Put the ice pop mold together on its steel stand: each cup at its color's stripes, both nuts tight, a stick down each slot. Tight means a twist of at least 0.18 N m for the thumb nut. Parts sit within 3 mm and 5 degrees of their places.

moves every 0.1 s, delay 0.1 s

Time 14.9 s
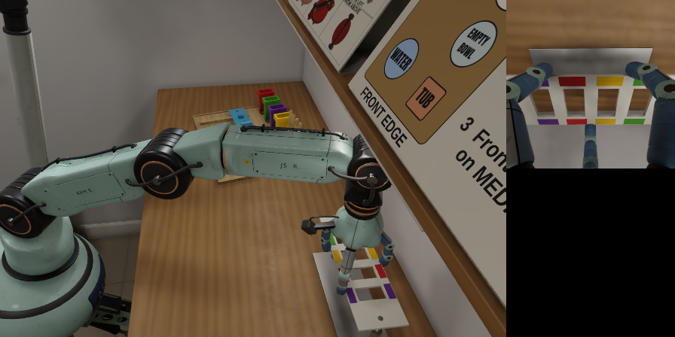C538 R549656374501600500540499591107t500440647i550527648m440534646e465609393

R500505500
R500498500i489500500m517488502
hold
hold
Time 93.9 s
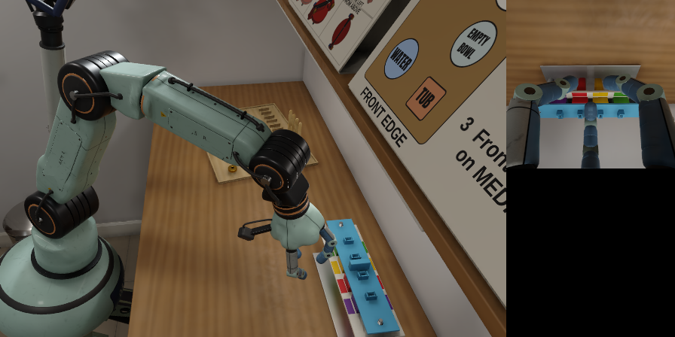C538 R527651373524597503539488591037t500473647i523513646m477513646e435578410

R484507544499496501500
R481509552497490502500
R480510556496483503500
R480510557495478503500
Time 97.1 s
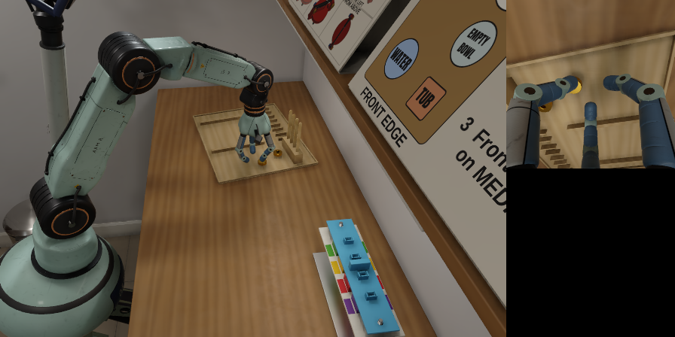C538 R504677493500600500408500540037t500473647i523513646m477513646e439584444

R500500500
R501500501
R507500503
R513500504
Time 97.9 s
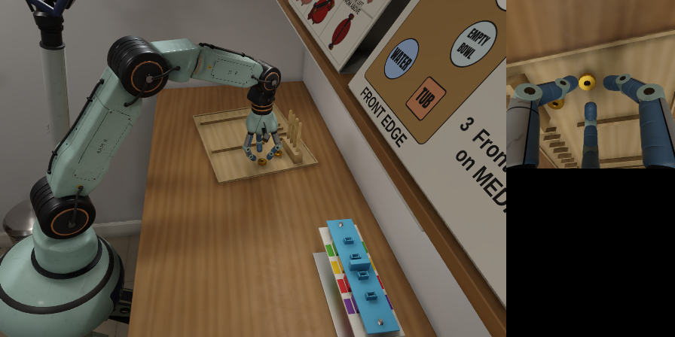C538 R510677495500600500408500540037t500473647i523513646m477513646e443587447

hold
hold
R501507500
R501515499500500499500
R500517499
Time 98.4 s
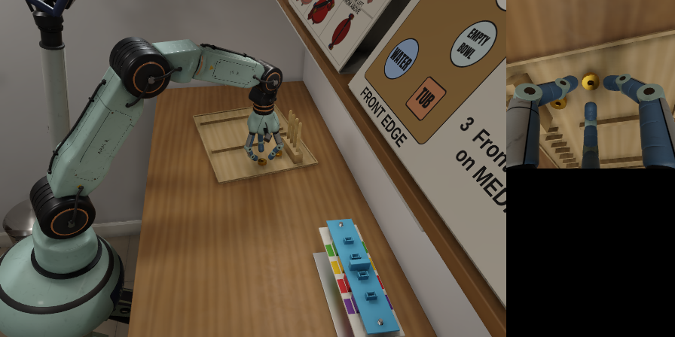C538 R510678495500600500408500540037t500473647i523513646m477513646e444588447

R500513500
R500508500
hold
hold
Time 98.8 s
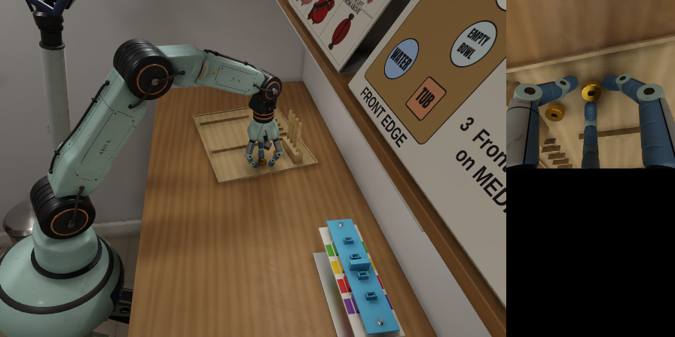C538 R510684495501600500408501540037t500473647i523513646m477513646e445589448

hold
Rt500505500i496498500m504498500
hold
Rt500505500m504498500
Rt500505500i496498500m504498500
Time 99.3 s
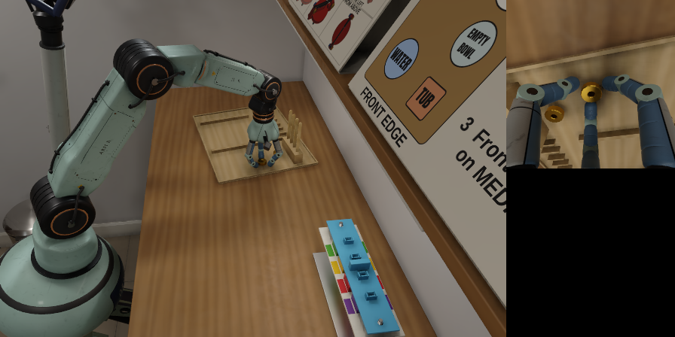C538 R510684495501600500408501540031t500477647i521512646m479512646e445589448

Rt500505500i496498500m504498500
Rt500505500i496498500m504497500
Rt500501499i499499499m502499499
Rt500504498i495497497m506496497
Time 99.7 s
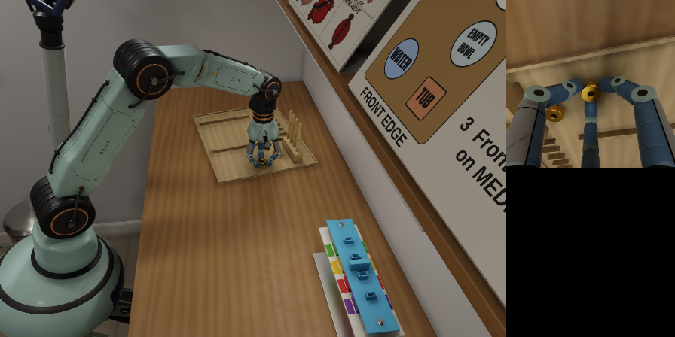C538 R510684495501600500408501540024t500481647i518511647m482511647e445589448

Rt500508496i491494495m510494495
Rt500509496i489494495m511493495
Rm510494495
hold
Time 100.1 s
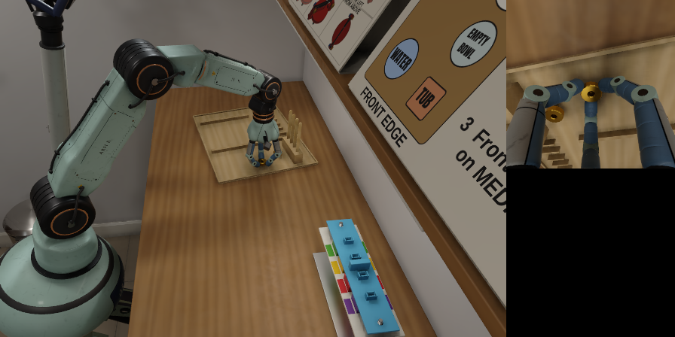C538 R510684495501600500408501540022t500482646i517510646m483510646e445589448

hold
R499489496
R499479489
R504475476
R511476464500502500500
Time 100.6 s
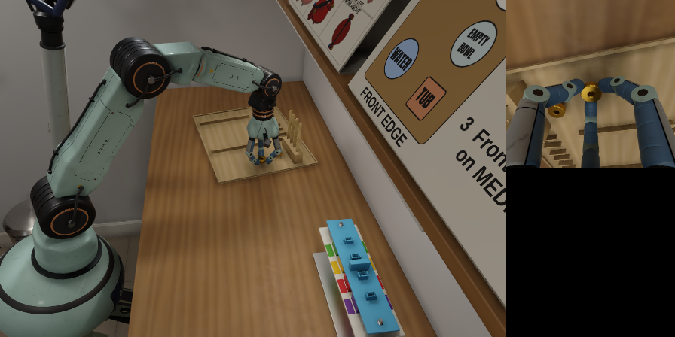C538 R510678491501600500408501540022t500482646i517510646m483510646e442585444

R517479454500505500500
R520482448500507500500
R521484446500508500500
R521484446499509500500
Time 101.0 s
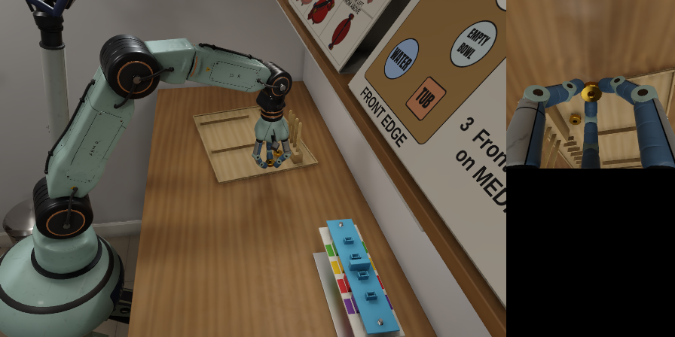C538 R518669470501600500412501547022t500482646i518510646m483510646e441582436

R521484446499510500500
R521484447500511499500
R522484446500511497500
R521484445500511494500
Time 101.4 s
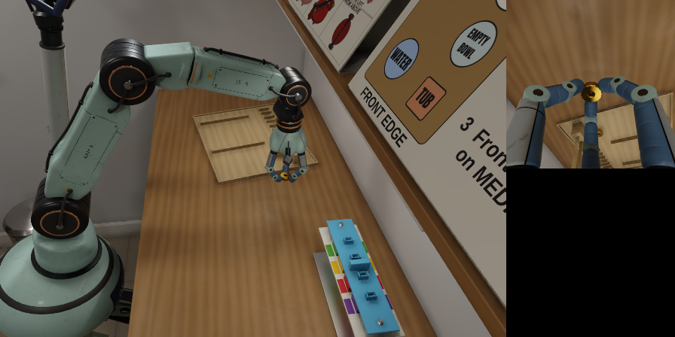C538 R527662447502600501420501561022t500482646i518510646m483510646e442582429

R520484446501511493500
R521484446502510492500
R523486448502509493500
R525488451501509494500
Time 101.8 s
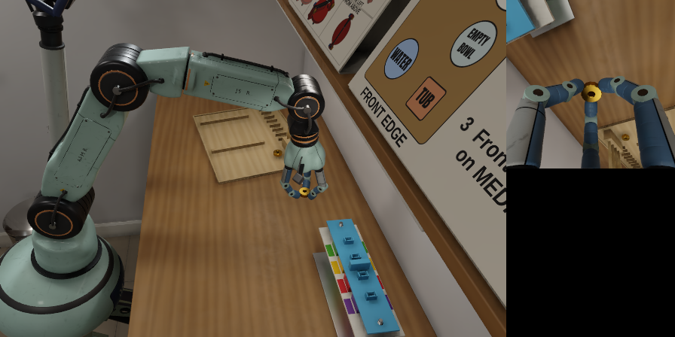C538 R535656426511599502430506571022t500482646i518510646m483510646e442582423

R530492462500507497500
R533497476500505502500
R530502489499503509500
R523505497498502513500
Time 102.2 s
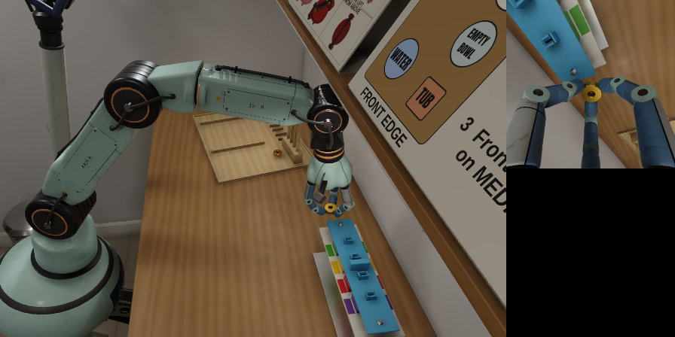C538 R549652408512599502439506579022t500482646i518510646m483510646e458595416

R512504501498501508500i490496496m509493495
R504502502499500503500
hold
hold
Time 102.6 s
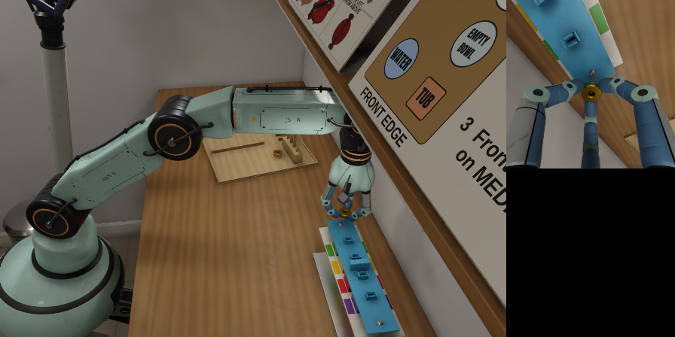C538 R553653408502600500439501579022t500482646i517510646m483510646e467605416

hold
hold
R499500499
R498500497
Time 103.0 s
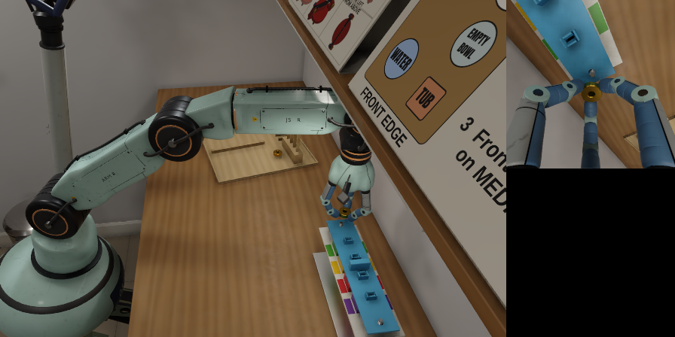C538 R553653408502600500439501579022t500482646i517510646m483510646e467604416

R497500495
R497501495
R498501495
R498500494499500499500
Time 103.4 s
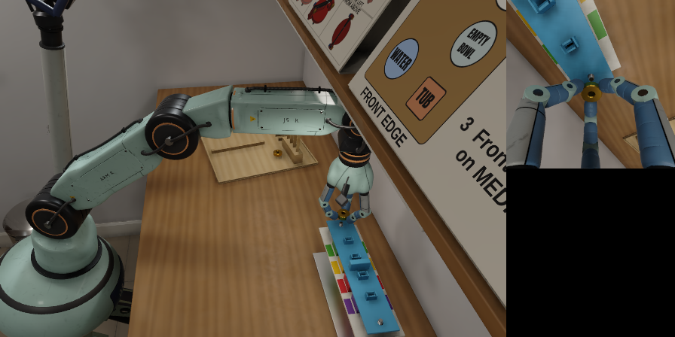C538 R552654406502600500439501579022t500482646i517510646m483510646e465603415

R498500494
R497500496
R499501498
R500502500
